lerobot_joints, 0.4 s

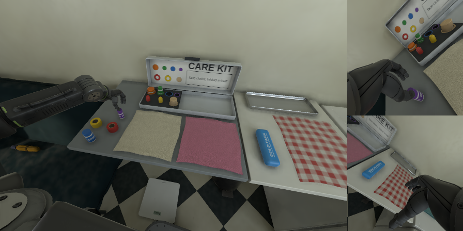R joints -65 69 92 127 88 -80 17, 350 -440 221, 0 0 -100, 100 0 0, 81, tips 13 -10 103, 18 89 104, 3 90 105, -11 90 102, -24 88 86. L joints 59 81 -65 108 58 -53 42, 526 402 81, 7 0 -100, -99 -10 -7, 34, tips 12 -16 105, 20 -62 105, 6 -63 105, -8 -34 56, -18 -32 50. Torso joints 691. Base. Head 16 46. Camera 129 23 512, 67 19 -72, 28 -96 0
{"right_j1.pos": -64.9, "right_j2.pos": 69.3, "right_j3.pos": 92.2, "right_j4.pos": 127.2, "right_j5.pos": 88.1, "right_j6.pos": -80.4, "right_j7.pos": 16.7, "right_grip.pos": 100, "right_thumb_x.pos": 12.5, "right_thumb_y.pos": -10.3, "right_thumb_z.pos": 103.3, "right_index_x.pos": 17.8, "right_index_y.pos": 89.0, "right_index_z.pos": 104.3, "right_middle_x.pos": 3.3, "right_middle_y.pos": 89.6, "right_middle_z.pos": 105.3, "right_ring_x.pos": -10.5, "right_ring_y.pos": 89.9, "right_ring_z.pos": 102.2, "right_little_x.pos": -23.7, "right_little_y.pos": 87.8, "right_little_z.pos": 85.8, "left_j1.pos": 58.8, "left_j2.pos": 80.6, "left_j3.pos": -64.5, "left_j4.pos": 108.2, "left_j5.pos": 57.6, "left_j6.pos": -52.7, "left_j7.pos": 42.1, "left_grip.pos": 42, "left_thumb_x.pos": 12.5, "left_thumb_y.pos": -16.2, "left_thumb_z.pos": 104.6, "left_index_x.pos": 19.6, "left_index_y.pos": -62.3, "left_index_z.pos": 105.3, "left_middle_x.pos": 5.8, "left_middle_y.pos": -62.6, "left_middle_z.pos": 105.3, "left_ring_x.pos": -8.3, "left_ring_y.pos": -33.8, "left_ring_z.pos": 55.8, "left_little_x.pos": -17.9, "left_little_y.pos": -32.5, "left_little_z.pos": 50.3, "t1.pos": 690.8, "forward.pos": 0.0, "left.pos": 0.0, "turn_left.pos": 0.0, "pan.pos": 16.0, "tilt.pos": 45.9}

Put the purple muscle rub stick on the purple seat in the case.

{"right_j1.pos": -64.9, "right_j2.pos": 69.3, "right_j3.pos": 92.2, "right_j4.pos": 127.2, "right_j5.pos": 88.0, "right_j6.pos": -80.4, "right_j7.pos": 16.8, "right_grip.pos": 100, "right_thumb_x.pos": 12.5, "right_thumb_y.pos": -10.3, "right_thumb_z.pos": 103.3, "right_index_x.pos": 17.8, "right_index_y.pos": 89.0, "right_index_z.pos": 104.3, "right_middle_x.pos": 3.3, "right_middle_y.pos": 89.6, "right_middle_z.pos": 105.3, "right_ring_x.pos": -10.6, "right_ring_y.pos": 89.9, "right_ring_z.pos": 102.2, "right_little_x.pos": -23.7, "right_little_y.pos": 87.8, "right_little_z.pos": 85.8, "left_j1.pos": 57.9, "left_j2.pos": 82.8, "left_j3.pos": -64.6, "left_j4.pos": 108.3, "left_j5.pos": 59.0, "left_j6.pos": -50.9, "left_j7.pos": 40.7, "left_grip.pos": 41, "left_thumb_x.pos": 12.4, "left_thumb_y.pos": -16.0, "left_thumb_z.pos": 104.6, "left_index_x.pos": 19.6, "left_index_y.pos": -62.4, "left_index_z.pos": 105.3, "left_middle_x.pos": 5.8, "left_middle_y.pos": -62.7, "left_middle_z.pos": 105.4, "left_ring_x.pos": -8.6, "left_ring_y.pos": -33.9, "left_ring_z.pos": 55.3, "left_little_x.pos": -17.9, "left_little_y.pos": -32.6, "left_little_z.pos": 49.7, "t1.pos": 690.8, "forward.pos": -0.1, "left.pos": 0.3, "turn_left.pos": 0.0, "pan.pos": 15.9, "tilt.pos": 45.9}
